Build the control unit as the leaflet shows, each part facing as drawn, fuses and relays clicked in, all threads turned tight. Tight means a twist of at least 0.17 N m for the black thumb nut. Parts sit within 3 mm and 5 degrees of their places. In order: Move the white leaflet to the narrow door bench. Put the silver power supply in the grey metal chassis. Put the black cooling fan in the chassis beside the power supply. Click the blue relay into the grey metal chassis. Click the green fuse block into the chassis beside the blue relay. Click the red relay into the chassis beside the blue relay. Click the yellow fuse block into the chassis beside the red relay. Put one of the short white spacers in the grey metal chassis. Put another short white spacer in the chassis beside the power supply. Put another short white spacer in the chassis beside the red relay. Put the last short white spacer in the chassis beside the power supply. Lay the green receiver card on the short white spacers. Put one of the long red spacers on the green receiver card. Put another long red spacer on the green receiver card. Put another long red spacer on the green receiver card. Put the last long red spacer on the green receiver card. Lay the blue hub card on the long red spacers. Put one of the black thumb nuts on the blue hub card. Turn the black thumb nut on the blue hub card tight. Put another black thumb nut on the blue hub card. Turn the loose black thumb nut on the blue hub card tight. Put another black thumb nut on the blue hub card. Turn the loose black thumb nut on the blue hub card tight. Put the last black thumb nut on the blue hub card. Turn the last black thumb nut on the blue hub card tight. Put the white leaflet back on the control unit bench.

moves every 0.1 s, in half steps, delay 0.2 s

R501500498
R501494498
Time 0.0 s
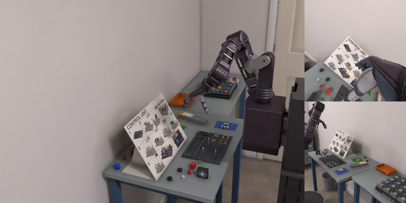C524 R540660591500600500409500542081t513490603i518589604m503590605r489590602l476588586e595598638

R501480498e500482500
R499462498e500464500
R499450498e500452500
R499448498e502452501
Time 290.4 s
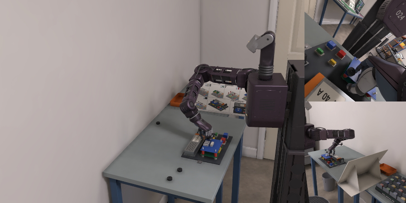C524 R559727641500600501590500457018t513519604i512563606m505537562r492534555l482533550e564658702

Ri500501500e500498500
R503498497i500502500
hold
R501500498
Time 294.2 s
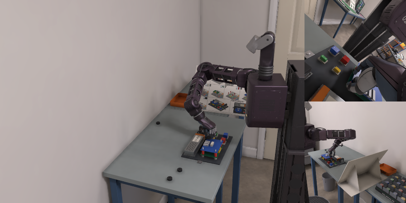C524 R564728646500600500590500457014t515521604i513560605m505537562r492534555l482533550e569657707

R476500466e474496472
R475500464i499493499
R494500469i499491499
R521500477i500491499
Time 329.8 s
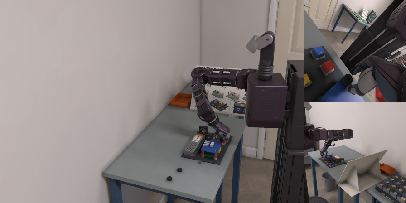C524 R581727632499600500598501482019t510516604i513559605m506537562r492534555l482533549e559659694

R508500533t507506500
R487500523t508510500e512492516
R469500508t505510499e500490500
R460498495t500502500
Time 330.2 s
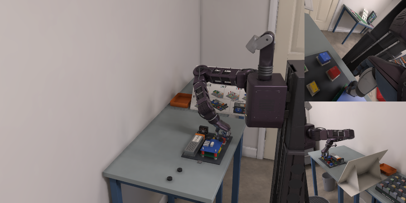C524 R582727639499600500598500482021t512515605i513560605m506537562r492534555l482533549e563659700

R467500485t498499500
R480500476
R486500467
R482500458i499494500
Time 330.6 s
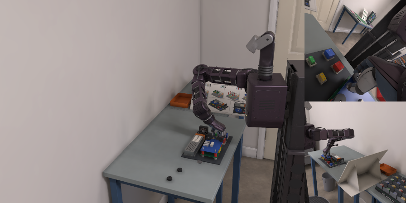C524 R576727638500600500598500482018t513520604i513564605m506537562r492534555l482533549e562658699

R492500462i499490499
R513500475i500489499
R536500489i501495499
R544500500i500501500e501498502
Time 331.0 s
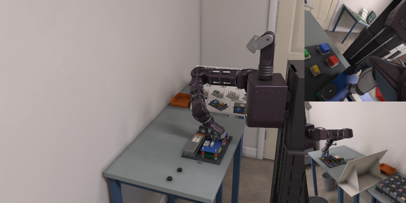C524 R574727632500600501598500482017t513519604i512560605m506537562r492534555l482533549e558659694

R535500510
R521500522
R512500530
R515500535t505503500
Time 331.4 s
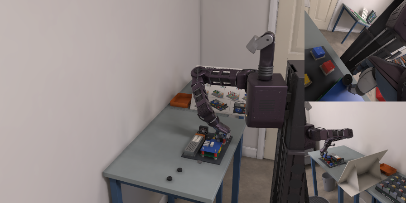C524 R581727632499600500598501482019t510517605i513559605m506537562r492534555l482533549e558659694

R508498533
R489498524t508509500
R469500508t505509499
R460500495t501502500
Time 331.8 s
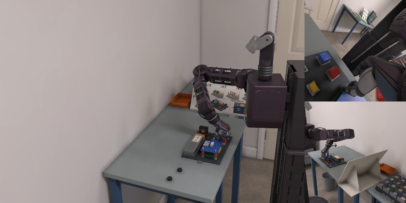C524 R582727639499600500598501482020t512515605i512559605m506537562r492534555l482533549e562658700

R467500485t498499500
R480500476
R487500465e477498469
R482500458
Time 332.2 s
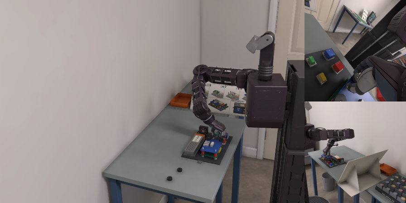C524 R576727639500600500598500482018t513519604i513564605m506537562r492534555l482533549e562658699

R492500462i500491499
R513500475i500490499
R536500491i500495500
R543500501i500500501
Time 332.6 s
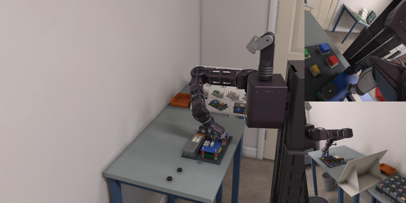C524 R574727632500600500598500482018t513519604i513560605m506537562r492534555l482533549e558658693

R535500510i500502500
R521500520i500502500
R513500528
R515500535t505503500
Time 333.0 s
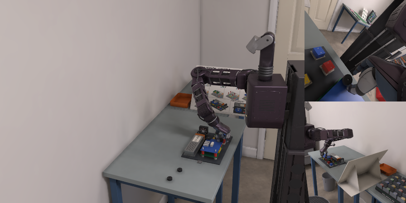C524 R581727632499600500598501482019t510516605i513559605m506537562r492534555l482533549e558659694

R508500533t508506500e520490526
R487498523t508510500
R469498508t505510499
R460500495t500502500
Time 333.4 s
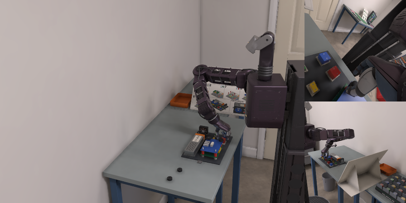C524 R582727639499600500598501482021t512515605i512560605m506537562r492534555l482533549e562658700

R467500485
R480500476t498498500
R486500467
R484500460t499499500i499494499
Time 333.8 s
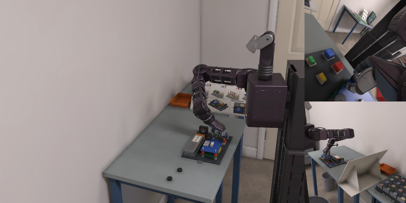C524 R576727638500600500598500482018t514520605i513564606m506537562r492534555l482533549e562657699

R492500462i499491499
R513500475i500489499
R526500487e495498495
R522500496i501500500e497496495
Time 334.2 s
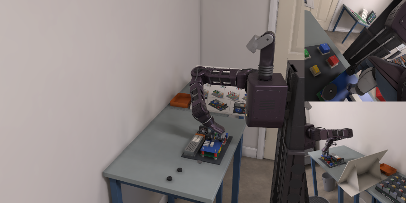C524 R574727632500600500598500482018t513519604i512561605m506537562r492534555l482533549e558658694

Ri500502500
hold
hold
Ri500501500
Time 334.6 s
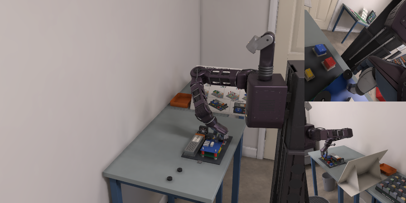C524 R578727631499600500598501482017t513519605i513559605m506537562r492534555l482533549e557658692

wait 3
R501500498
hold
hold
R514500502
R528502505
R527502516
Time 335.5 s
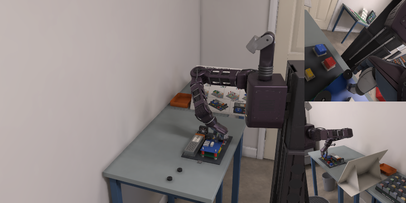C524 R578727631499600500598501482017t513519605i513560605m506537562r492534555l482533549e557658693

R518500526
R514500533
R515500535t506505500
R498500529t508508500
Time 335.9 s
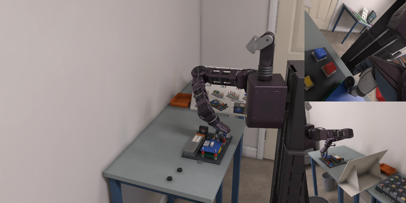C524 R582728635499600500598501482023t507513605i513560605m506537562r492534555l482533549e559658696

R477500516t507510499
R462498502t502505499
R461500489t499500500e489494487
R474500481e484498477
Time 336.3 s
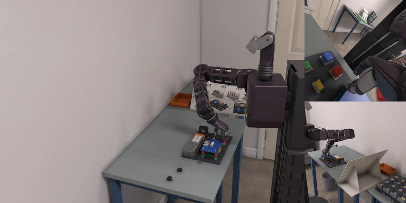C524 R580728640499600500598501482016t515520604i513560605m506537562r492534555l482533549e563658701

R485500471e482500476
R486500461t499499500i499496500e479502471
R484500458i499493500
R503500468i499489499
